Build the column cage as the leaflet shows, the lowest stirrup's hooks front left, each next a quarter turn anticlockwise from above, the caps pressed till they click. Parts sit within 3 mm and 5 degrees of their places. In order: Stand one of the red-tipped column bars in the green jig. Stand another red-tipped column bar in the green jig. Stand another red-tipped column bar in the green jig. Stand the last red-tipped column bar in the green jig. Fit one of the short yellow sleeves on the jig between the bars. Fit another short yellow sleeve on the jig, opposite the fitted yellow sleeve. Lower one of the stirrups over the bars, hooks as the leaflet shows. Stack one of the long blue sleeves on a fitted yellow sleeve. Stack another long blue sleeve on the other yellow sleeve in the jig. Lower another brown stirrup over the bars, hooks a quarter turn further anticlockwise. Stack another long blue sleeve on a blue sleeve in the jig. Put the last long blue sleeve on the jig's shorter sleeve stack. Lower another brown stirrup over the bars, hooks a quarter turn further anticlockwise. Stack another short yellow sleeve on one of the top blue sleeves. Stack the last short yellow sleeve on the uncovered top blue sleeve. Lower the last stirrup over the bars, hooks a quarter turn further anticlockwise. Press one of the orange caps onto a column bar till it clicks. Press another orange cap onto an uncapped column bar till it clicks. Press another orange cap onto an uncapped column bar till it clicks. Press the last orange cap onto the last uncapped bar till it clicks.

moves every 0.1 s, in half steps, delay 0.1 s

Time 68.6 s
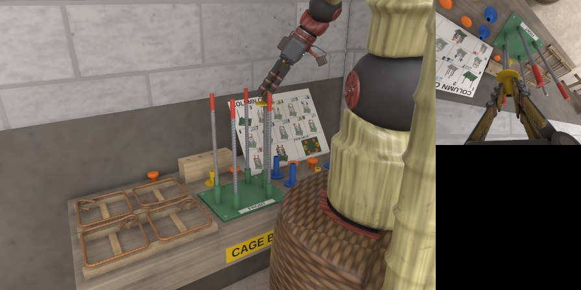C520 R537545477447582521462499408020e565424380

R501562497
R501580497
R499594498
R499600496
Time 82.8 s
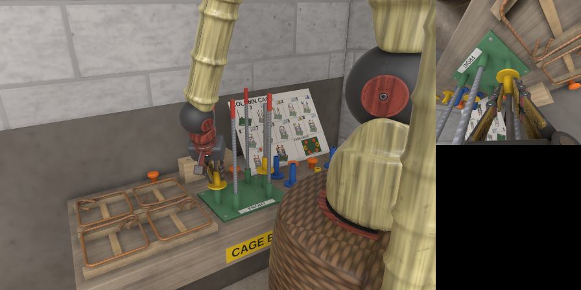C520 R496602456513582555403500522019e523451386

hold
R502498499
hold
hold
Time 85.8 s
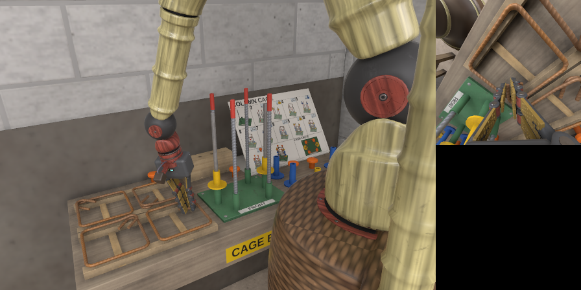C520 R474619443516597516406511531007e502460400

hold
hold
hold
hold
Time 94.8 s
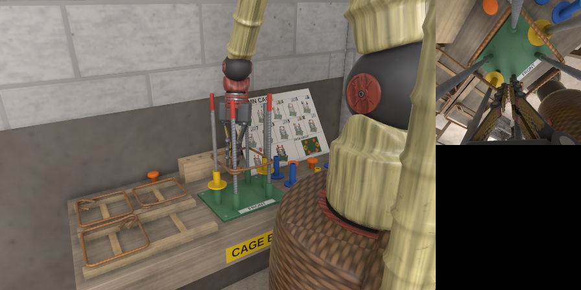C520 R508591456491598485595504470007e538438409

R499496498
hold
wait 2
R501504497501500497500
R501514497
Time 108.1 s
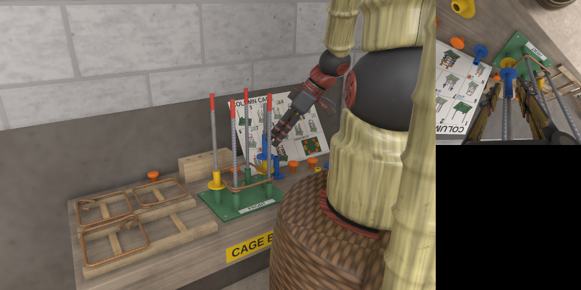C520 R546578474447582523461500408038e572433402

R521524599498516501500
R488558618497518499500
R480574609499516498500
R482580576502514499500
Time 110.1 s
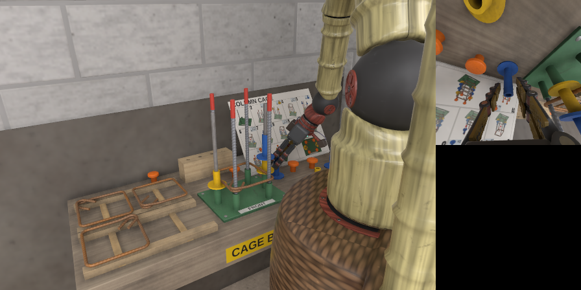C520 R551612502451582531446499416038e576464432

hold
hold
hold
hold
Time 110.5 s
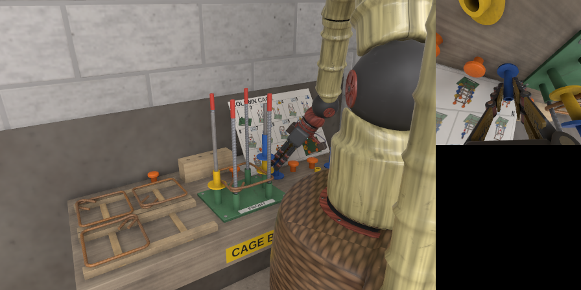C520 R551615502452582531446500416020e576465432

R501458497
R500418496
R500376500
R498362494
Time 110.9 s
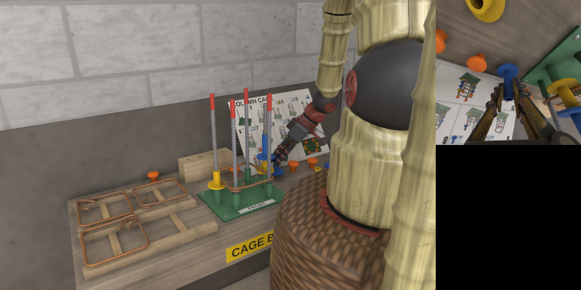C520 R551608502452582532446500416020e575459429

R499350498
R497350497498502501500
R493352494
R490352491498504501500
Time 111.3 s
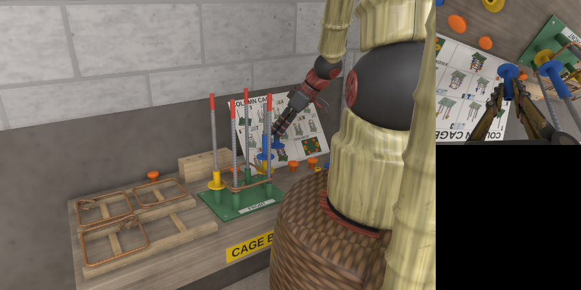C520 R551584501452582532445501416020e573441416

R487350488497506499500
R483350485497510499500
R476354477497514497500
R468358472495518498500
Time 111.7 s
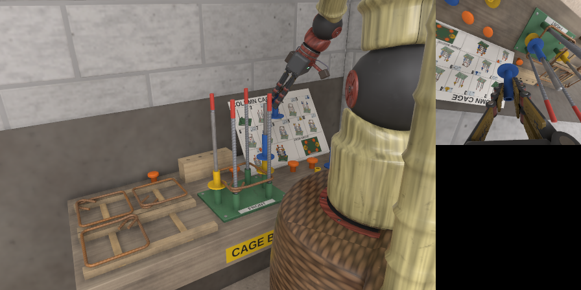C520 R548552500455583533441500419020e569426398

R452368461494526496500
R439384449492536497500
R430422441494542496500
R429456440494542496500
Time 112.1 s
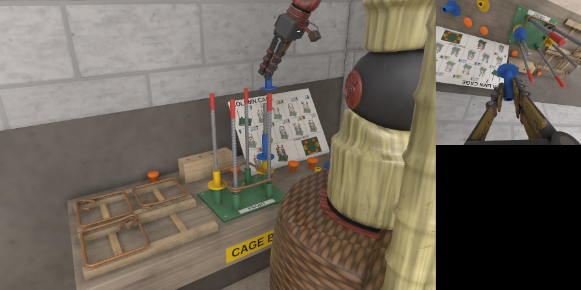C520 R540527493464586537427499431020e563415376

R433480443497540497500
R437484447497540499500
R439486449500538500500
R441490448500536500500
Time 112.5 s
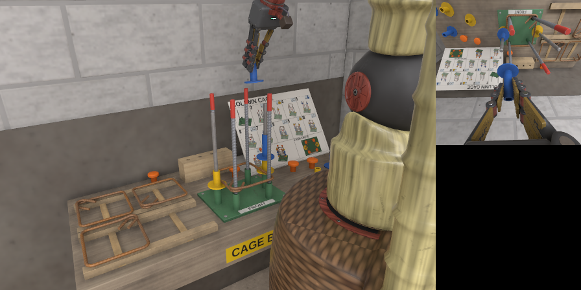C520 R528522483477587543412501452020e560411361

R444490449501536502500
R444490449501536502500
R442492450503536501500
R439496449505538502500
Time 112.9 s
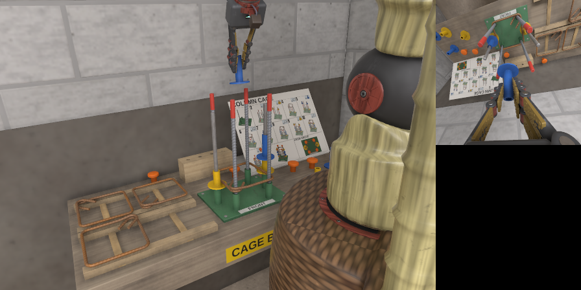C520 R515520472491587548402502479020e561411355

R435504444508540503500
R433514443510542503500
R436532446510540503500
R448548456508534503500
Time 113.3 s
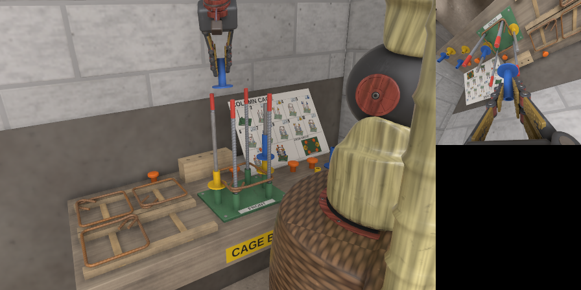C520 R502522461505584554400502506020e559412355

R470554473506520504500
R491544488
R503522497
hold
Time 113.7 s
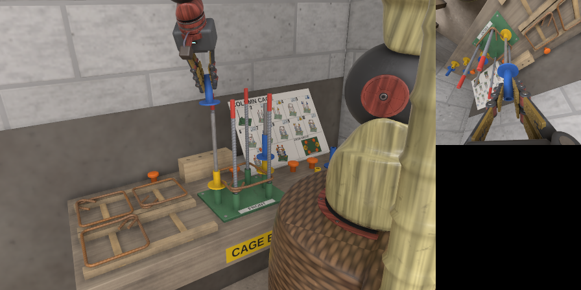C520 R494532455513582556402500522020e551415361

hold
hold
hold
hold
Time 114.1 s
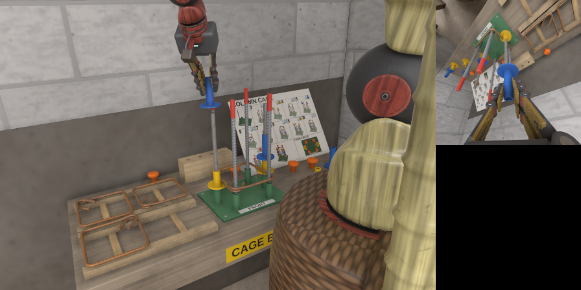C520 R494533455512582556402500522020e551415361

hold
R504496500502502499500
hold
hold
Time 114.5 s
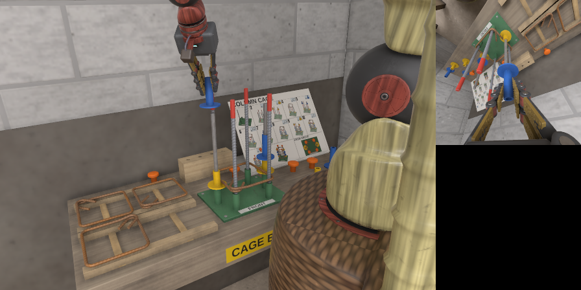C520 R494533455512582556402500522020e551415361

R503500501
R507510502
R511522502
R511528500
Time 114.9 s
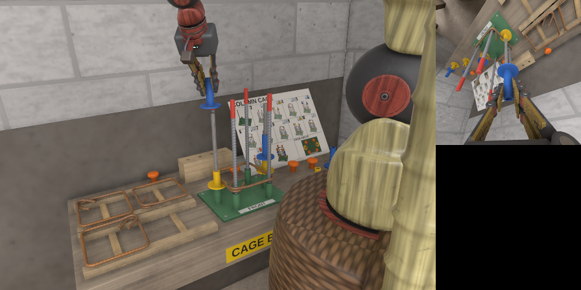C520 R494533455513582556403500522020e550415362

R508526499
R504528499
R502536499
R502556499499500498500
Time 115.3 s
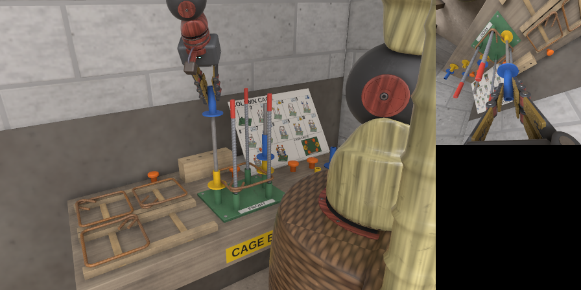C520 R495539455513581556403500522020e548416364

R502572499
R504590499
R504598499
R504602499
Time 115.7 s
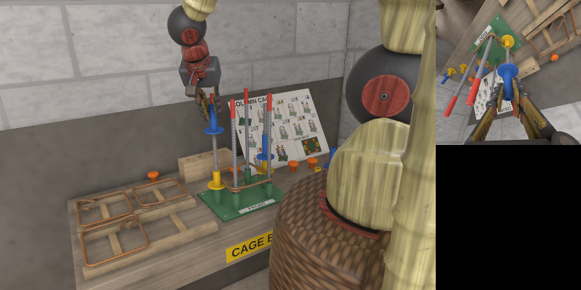C520 R495554456514582556403501523020e540421370

R504600499
R504592499
R504578499
R504556499
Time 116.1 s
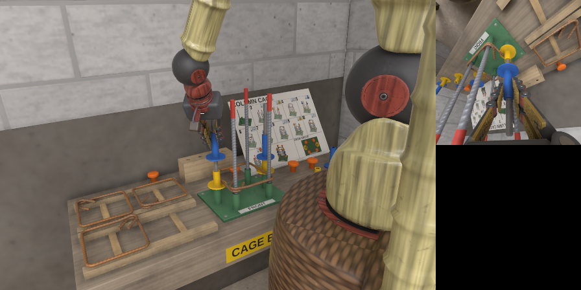C520 R496575456514582556403501523020e530431378

R504536499
R504514499
R504502499
hold
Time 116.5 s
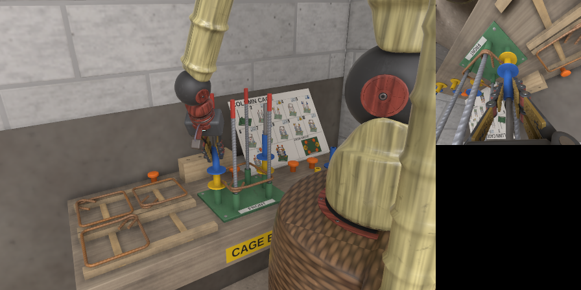C520 R496584455514581557403501522020e527437381

hold
R504500500500500500518
hold
hold
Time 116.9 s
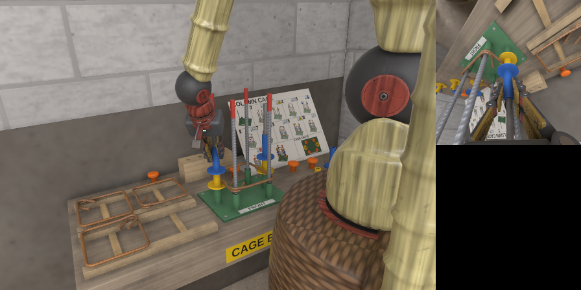C520 R496584455513581557403501522020e527437381

hold
hold
hold
hold
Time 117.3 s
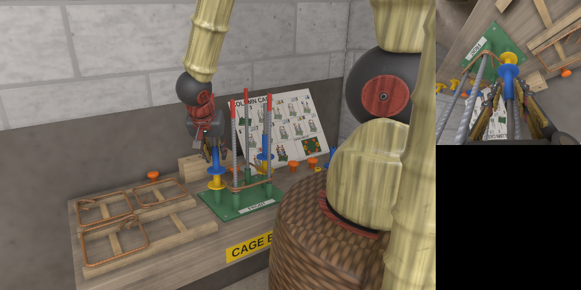C520 R496584456514581557403501522036e527437381

hold
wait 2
R494478468
R485458435500500500478
R466444406498500501500
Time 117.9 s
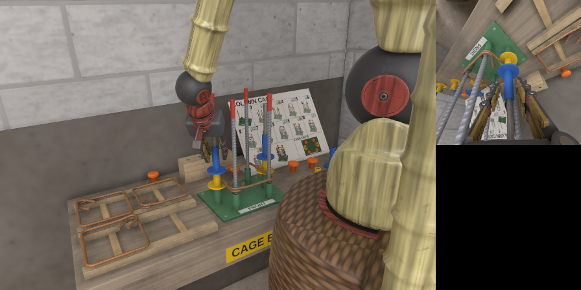C520 R496583454514581556403501522038e527437380

R446452399492502501500
R414480411483504500500
R390512431477506501500
R374540452473508502500
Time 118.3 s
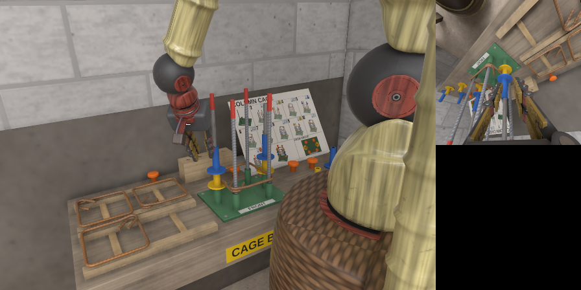C520 R485574435513584553403501523024e527430370

R371550466471508503500
R374556474471508503500
R377558475471506503500
R381568475472506505500
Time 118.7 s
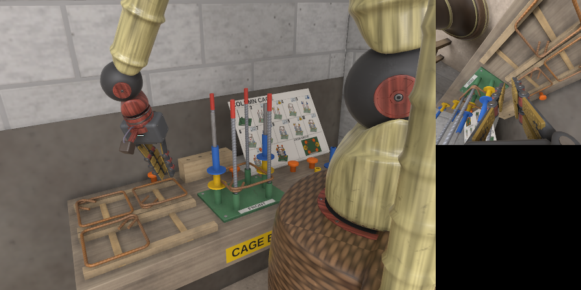C520 R460584428516592536404506528016e507437376

R391576478474506504500
R416584483480504504500
R442582488486502503500
R472570494
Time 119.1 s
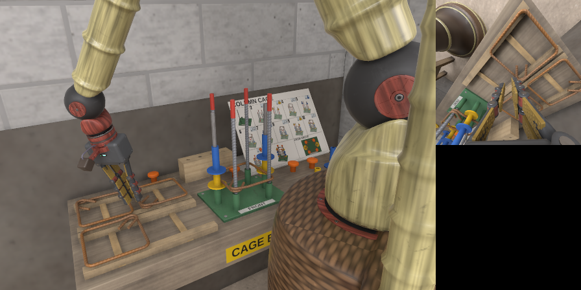C520 R438599423517596520405511531016e489452382

R490550497
R499526498
hold
R500498500499500503500
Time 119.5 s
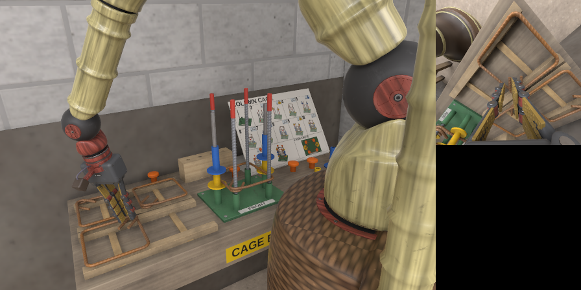C520 R434610422517597517406511531016e483461384

R503498501
hold
hold
R503518501
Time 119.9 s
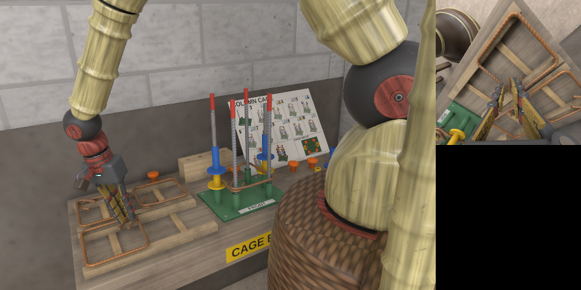C520 R434611423516597516405510531016e483461385

R504538500498500501484
R504546500
R501534502
R503518501
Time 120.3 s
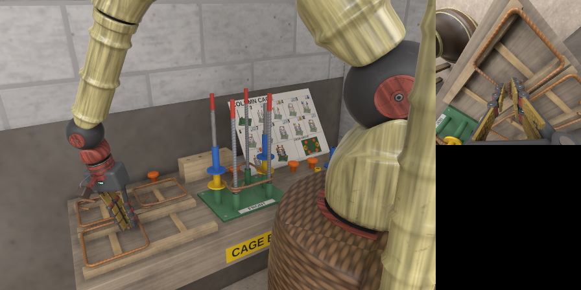C520 R434617423516597516405511531016e481465386

hold
hold
hold
hold
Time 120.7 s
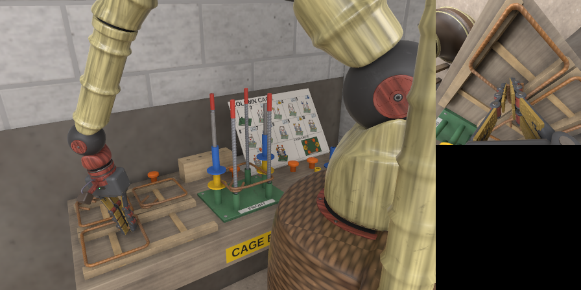C520 R434620423516598516405510531007e480467387

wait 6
R502494499
hold
hold
R503484501500500500500
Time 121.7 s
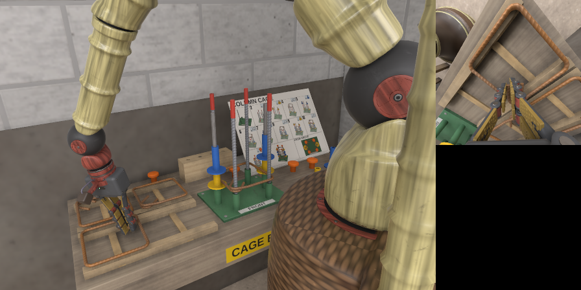C520 R434620423516597516405510531007e480467386

R503474501
R503458501
R506444500
R512428504498504501500
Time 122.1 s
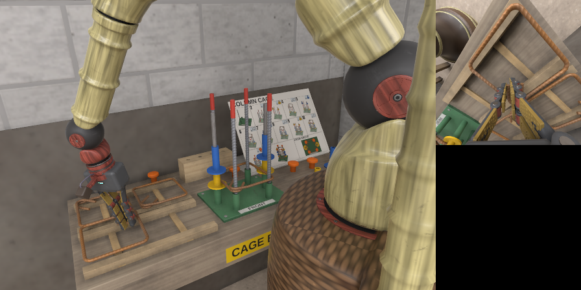C520 R434615423516597516405510531007e481464386

R518418508499510503500
R528408513499516503500
R541398516499520503500
R554392522497524503500
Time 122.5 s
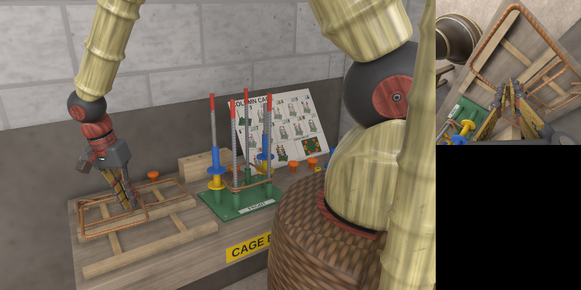C520 R438599425515598515408509538007e489453384

R566392526497528503500
R571394528497532503500
R572396530496534501500
R572398530496536501500
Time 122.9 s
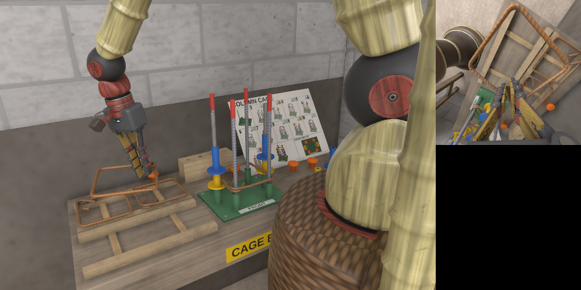C520 R450578429515598510417507555007e504439384

R574398529496536501500
R576400530498536501500
R579400532498538501500
R584404534498540501500
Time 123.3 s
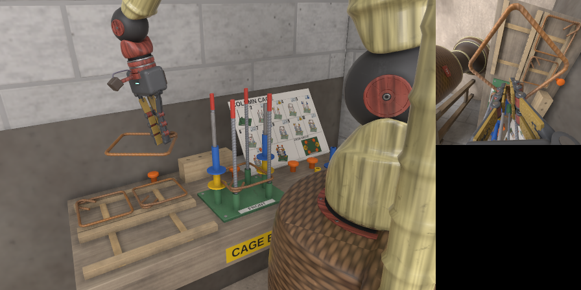C520 R465559435515599505432507573007e520428382

R585406536498540501500
R587412537497540499500
R589416536496542500500
R589424536497544497500
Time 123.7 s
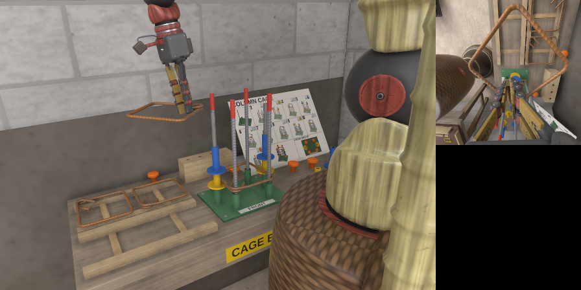C520 R481541442515599499455508589007e534421378

R588434534497542497500
R578448530499536496500
R566458526499532498500
R554468522499526496500
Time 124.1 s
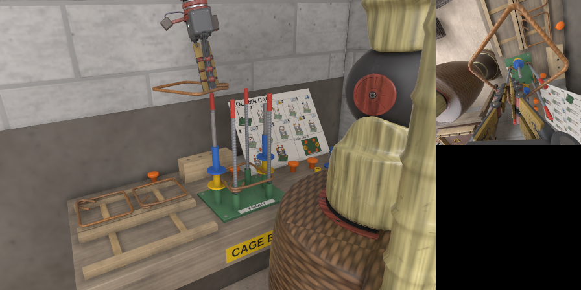C520 R497530448514599493480510598007e543417376

R548474518499522496500
R548478518499522496500
R553476520499524498500
R565476524499530498500
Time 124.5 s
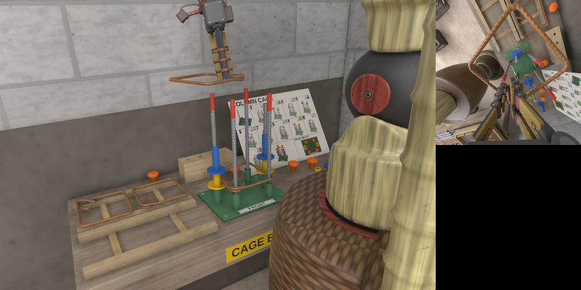C520 R507525452515598489497511599007e546417377

R575478527499534496500
R575490527498536494500
R565502524498532494500
R548520518499524496500
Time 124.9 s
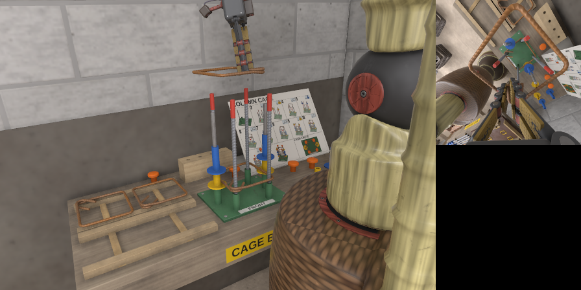C520 R521523458514598484521513597007e550416379

R533532513501514497500
R519536504501508497500
R508530499
R501516497
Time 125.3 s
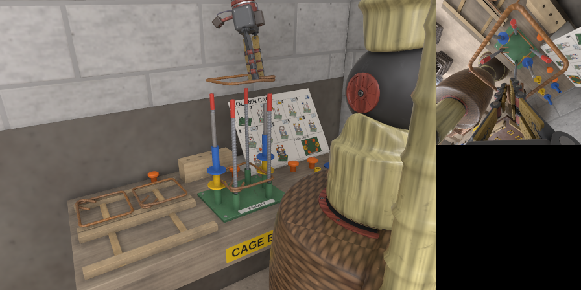C520 R527529461514597482530513594007e550418383

hold
hold
hold
hold
